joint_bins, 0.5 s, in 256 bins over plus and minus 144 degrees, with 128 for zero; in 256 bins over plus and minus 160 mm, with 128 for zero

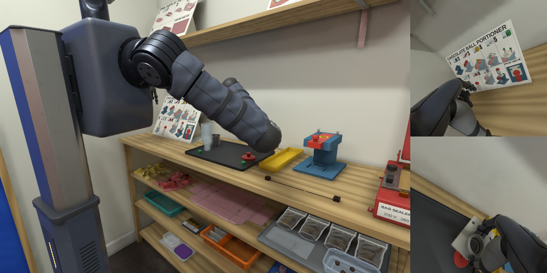R joints 38 36 -38 115 22 -100 58, 544 -217 134, 0 1 -100, 95 -31 0, 39, tips 15 19 124, 23 74 126, 5 73 125, -10 42 56, -22 42 51. L joints 53 69 -39 130 54 -96 65, 470 318 249, 0 0 -100, -95 -31 -1, 72, tips 15 12 123, 15 -105 123, 6 -44 74, -10 -40 66, -21 -39 60. Torso joints 764. Base. Camera -290 -613 348, 77 58 -25, 59 -81 -4

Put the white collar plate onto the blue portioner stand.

126 140 138 123 142 139 113 65 128 128 128 128 128 128 128 128 128 128 128 128 128 128 128 128 128 128 128 128 128 128 192 128 128 128 128 128 128 128 128 128 128 128 128 128 128 128 128 128 128 128
